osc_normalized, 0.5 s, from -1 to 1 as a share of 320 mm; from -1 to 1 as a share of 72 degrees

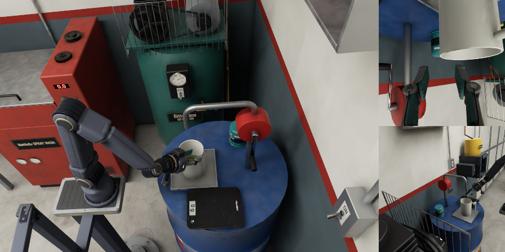R 475 90 193, 56 60 -57, -73 68 0, 40. Camera 535 -539 1073, -6 66 -75, 100 -1 -9

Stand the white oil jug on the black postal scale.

[0.051, 0.059, -0.084, 0.000, 0.000, 0.000, 0.18]
